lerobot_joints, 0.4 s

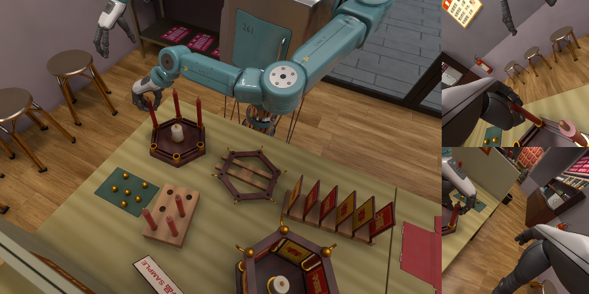R joints 19 104 -24 133 63 -47 53, 400 -380 1035, 0 0 -100, 100 0 0, 96, tips 15 -12 123, 24 105 124, 6 106 125. L joints 77 -2 -88 79 52 -55 35, 464 -165 940, 0 -3 -100, -61 79 -2, 11, tips 15 -35 124, 25 -63 126, 5 -59 124. Torso joints 341. Base. Camera 762 377 1500, -47 -38 -80, -66 75 3
{"right_j1.pos": 19.5, "right_j2.pos": 104.2, "right_j3.pos": -24.1, "right_j4.pos": 132.8, "right_j5.pos": 63.4, "right_j6.pos": -46.8, "right_j7.pos": 53.4, "right_grip.pos": 100, "right_thumb_x.pos": 15.1, "right_thumb_y.pos": -12.0, "right_thumb_z.pos": 123.1, "right_index_x.pos": 24.0, "right_index_y.pos": 105.4, "right_index_z.pos": 124.3, "right_middle_x.pos": 6.2, "right_middle_y.pos": 106.3, "right_middle_z.pos": 125.3, "left_j1.pos": 77.4, "left_j2.pos": -1.6, "left_j3.pos": -88.2, "left_j4.pos": 79.3, "left_j5.pos": 51.7, "left_j6.pos": -55.3, "left_j7.pos": 35.1, "left_grip.pos": 11, "left_thumb_x.pos": 15.0, "left_thumb_y.pos": -34.9, "left_thumb_z.pos": 124.1, "left_index_x.pos": 25.0, "left_index_y.pos": -63.0, "left_index_z.pos": 125.9, "left_middle_x.pos": 5.2, "left_middle_y.pos": -58.5, "left_middle_z.pos": 124.3, "t1.pos": 341.4, "forward.pos": 0.0, "left.pos": 0.0, "turn_left.pos": 0.0}

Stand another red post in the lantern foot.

{"right_j1.pos": 19.5, "right_j2.pos": 104.2, "right_j3.pos": -24.1, "right_j4.pos": 132.8, "right_j5.pos": 63.4, "right_j6.pos": -46.8, "right_j7.pos": 53.4, "right_grip.pos": 100, "right_thumb_x.pos": 15.1, "right_thumb_y.pos": -12.0, "right_thumb_z.pos": 123.1, "right_index_x.pos": 24.1, "right_index_y.pos": 105.5, "right_index_z.pos": 124.3, "right_middle_x.pos": 6.1, "right_middle_y.pos": 106.3, "right_middle_z.pos": 125.3, "left_j1.pos": 83.0, "left_j2.pos": -0.5, "left_j3.pos": -85.6, "left_j4.pos": 82.7, "left_j5.pos": 56.7, "left_j6.pos": -59.4, "left_j7.pos": 35.3, "left_grip.pos": 30, "left_thumb_x.pos": 14.9, "left_thumb_y.pos": -25.9, "left_thumb_z.pos": 124.2, "left_index_x.pos": 23.8, "left_index_y.pos": -69.0, "left_index_z.pos": 125.6, "left_middle_x.pos": 6.3, "left_middle_y.pos": -68.4, "left_middle_z.pos": 125.2, "t1.pos": 341.5, "forward.pos": 0.0, "left.pos": 0.0, "turn_left.pos": 0.0}
